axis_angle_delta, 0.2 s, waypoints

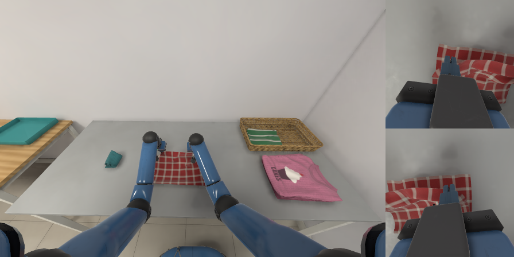R 655 -12 914, 42 3 -91, 5 -100 0, 2. L 660 209 915, 40 -3 -92, -8 -100 0, 2. Base. Head 0 42. Camera 114 0 1601, 74 0 -67, 0 -100 0

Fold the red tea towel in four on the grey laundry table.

right position: -1.4 -0.3 2.1; rotation: 0.00 -0.83 -0.56 1.8; gripper: 0.0
left position: -1.4 0.0 2.0; rotation: 0.00 -0.95 0.32 3.1; gripper: 0.0
base: 0.0 0.0 0.0
head: 0.0 0.1
